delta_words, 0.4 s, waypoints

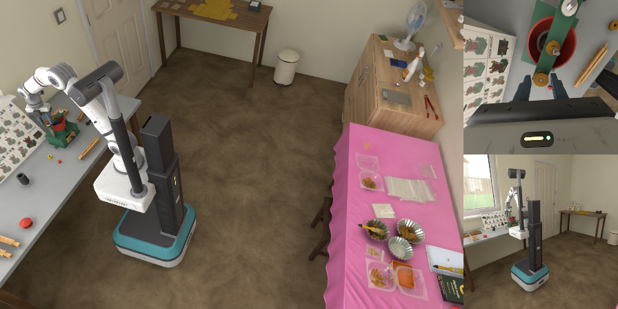R -978 1246 1221, 1 100 0, 99 -1 16, 37. Base. Camera 1441, 6 77 64, 100 -7 0

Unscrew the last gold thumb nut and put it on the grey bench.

R right 1 away 1 cw 49 B500500500
